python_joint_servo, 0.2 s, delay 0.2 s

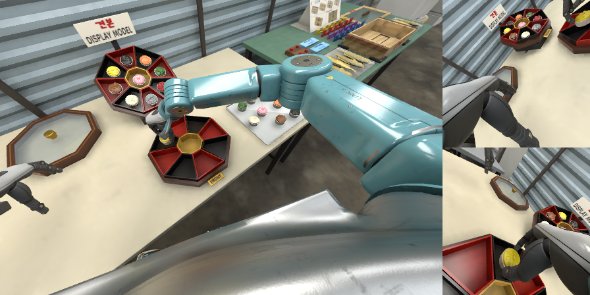R joints 85 13 -95 88 56 -51 41, 506 63 85, -1 0 -100, 71 71 0, 26, tips 15 18 125, 15 74 125, 6 45 63. L joints 109 93 -122 127 51 -46 46, 407 391 102, 0 0 -100, -100 5 0, 96, tips 15 12 123, 21 -105 124, 4 -105 125. Torso joints 337. Base. Head -19 57. Camera 124 -22 529, 51 -17 -84, -32 -95 0
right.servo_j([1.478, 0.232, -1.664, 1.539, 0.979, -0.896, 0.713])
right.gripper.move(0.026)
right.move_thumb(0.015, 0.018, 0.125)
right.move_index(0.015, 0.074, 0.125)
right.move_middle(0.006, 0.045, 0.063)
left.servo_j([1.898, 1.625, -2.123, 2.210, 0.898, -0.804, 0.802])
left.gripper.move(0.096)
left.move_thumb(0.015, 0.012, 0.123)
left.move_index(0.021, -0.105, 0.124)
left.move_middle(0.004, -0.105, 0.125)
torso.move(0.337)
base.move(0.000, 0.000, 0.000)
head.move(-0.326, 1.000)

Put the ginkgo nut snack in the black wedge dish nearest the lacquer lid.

right.servo_j([1.473, 0.212, -1.662, 1.526, 0.952, -0.910, 0.742])
right.gripper.move(0.011)
right.move_thumb(0.015, 0.030, 0.123)
right.move_index(0.016, 0.063, 0.124)
left.servo_j([1.898, 1.625, -2.123, 2.210, 0.898, -0.803, 0.802])
left.move_middle(0.004, -0.106, 0.125)
head.move(-0.323, 1.000)
